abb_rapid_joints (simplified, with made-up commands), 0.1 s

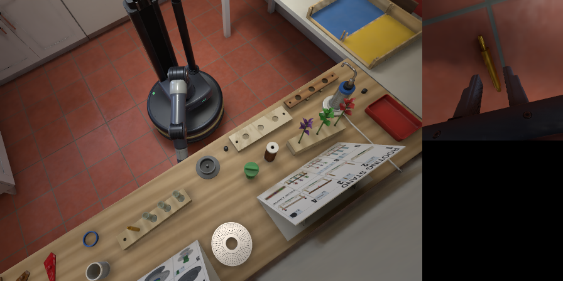R joints 33 102 33 11 52 -130, 548 -273 64, -1 18 -98, -100 -1 1, 31. Torso joints 30. Base. Camera 1062 -276 1815, -38 15 -91, 55 83 -10
MoveAbsJ [32.6,101.6,32.9,10.9,52.0,-130.2], v10, fine, tool0;
g_MoveTo 31.5;
Set_torso [30.1];
Set_base [0.0,0.0,0.0];

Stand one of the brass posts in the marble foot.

MoveAbsJ [32.7,107.0,25.1,10.6,54.2,-129.3], v400, fine, tool0;
